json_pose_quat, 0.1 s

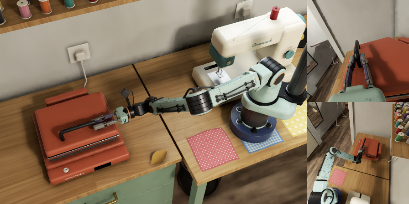R 299 -486 130, 71 -70 -4, -71 -71 -6, 13. Camera 913 -33 1143, -59 -24 -77, -38 92 0
{"arm": {"position": [0.299, -0.486, 0.130], "rotation": [0.246, 0.658, -0.293, 0.649], "gripper": 0.013}}

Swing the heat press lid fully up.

{"arm": {"position": [0.290, -0.496, 0.164], "rotation": [0.182, 0.627, -0.351, 0.671], "gripper": 0.000}}
